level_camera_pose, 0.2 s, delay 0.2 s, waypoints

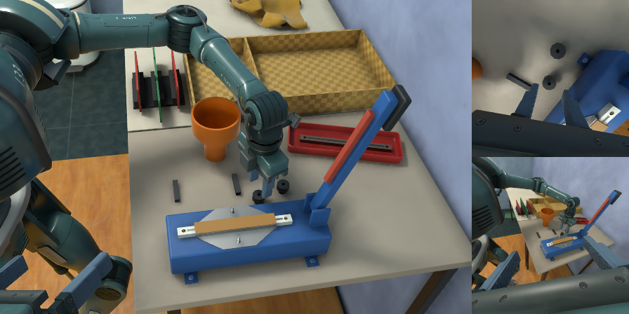R -181 488 273, 32 39 87, 91 -37 -17, 110. L 83 779 642, 2 100 1, 51 0 -86, 41. Base. Camera 847, 3 74 68, 100 -4 0
R455622318532539587591463483110 L521695410502600501551500414041 B500500500

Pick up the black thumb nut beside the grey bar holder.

L521697411500600500553500415041
